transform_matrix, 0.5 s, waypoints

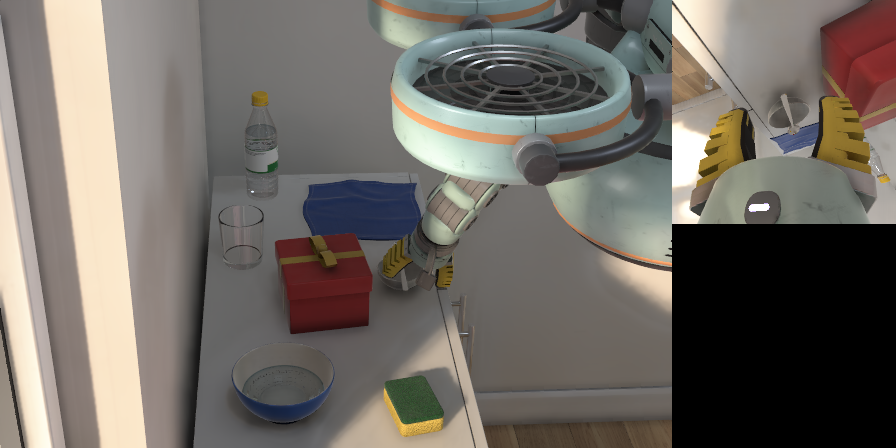R 298 279 88, 41 21 -89, 3 97 24, 61. Camera -1223 508 1084, 86 -6 -51, -6 -100 1
matrix: -0.910 0.031 0.414 0.298 0.126 0.971 0.205 0.279 -0.396 0.239 -0.887 0.088; gripper: 0.061

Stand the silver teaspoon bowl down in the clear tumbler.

matrix: -0.916 0.003 0.402 0.340 0.097 0.972 0.214 0.288 -0.390 0.235 -0.890 0.033; gripper: 0.022
